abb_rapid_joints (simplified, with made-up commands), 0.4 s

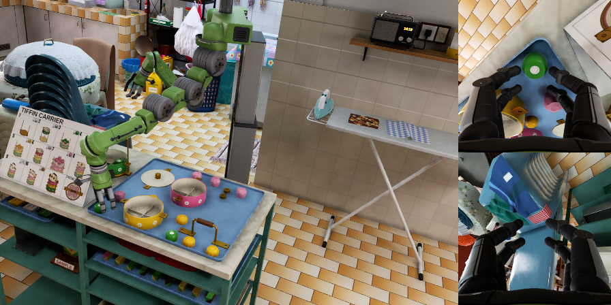R joints 9 15 -19 139 133 130 5, 517 -265 954, 52 -9 -85, -39 86 -33, 35, tips 18 -26 147, 18 25 146, -18 25 146, -18 -26 146. L joints 52 49 18 18 141 111 -151, 417 657 852, -11 -6 -99, 47 -89 0, 45, tips 19 30 147, 18 -30 147, -18 -31 146, -18 31 147. Torso joints 725. Base. Camera 72 1915 1761, -6 -89 -46, -99 1 11
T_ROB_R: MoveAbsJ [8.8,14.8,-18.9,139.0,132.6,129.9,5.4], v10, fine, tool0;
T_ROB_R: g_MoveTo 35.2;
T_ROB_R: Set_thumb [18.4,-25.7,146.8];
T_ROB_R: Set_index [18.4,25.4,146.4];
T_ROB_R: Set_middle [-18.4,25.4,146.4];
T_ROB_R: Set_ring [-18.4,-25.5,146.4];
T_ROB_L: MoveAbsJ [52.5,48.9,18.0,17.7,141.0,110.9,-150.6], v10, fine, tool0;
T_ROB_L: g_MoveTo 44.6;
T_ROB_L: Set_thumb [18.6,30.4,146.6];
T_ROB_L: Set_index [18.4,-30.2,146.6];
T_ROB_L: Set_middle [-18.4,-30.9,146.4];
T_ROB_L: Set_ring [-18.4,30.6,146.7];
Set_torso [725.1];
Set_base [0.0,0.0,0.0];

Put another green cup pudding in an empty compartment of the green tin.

T_ROB_R: MoveAbsJ [8.7,14.8,-18.9,139.0,132.5,129.8,5.4], v10, fine, tool0;
T_ROB_R: g_MoveTo 35.6;
T_ROB_R: Set_thumb [18.4,-25.9,146.8];
T_ROB_R: Set_index [18.4,25.8,146.4];
T_ROB_R: Set_middle [-18.4,25.8,146.4];
T_ROB_R: Set_ring [-18.4,-25.9,146.5];
T_ROB_L: MoveAbsJ [52.5,49.3,17.0,17.8,141.5,110.0,-150.2], v10, fine, tool0;
T_ROB_L: g_MoveTo 21.5;
T_ROB_L: Set_thumb [18.6,24.0,146.3];
T_ROB_L: Set_index [18.4,-23.0,145.8];
T_ROB_L: Set_middle [-18.4,-17.4,146.0];
T_ROB_L: Set_ring [-18.4,16.4,146.3];
Set_base [0.0,-0.1,0.0];
